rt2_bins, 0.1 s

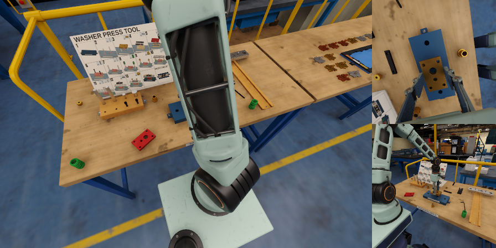R 428 -98 86, 0 -1 -100, -100 -1 0, 57. Base. Camera -14 111 625, 50 -18 -85, -34 -94 0

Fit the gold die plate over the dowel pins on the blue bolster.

0 128 128 126 128 128 128 165 128 128 128
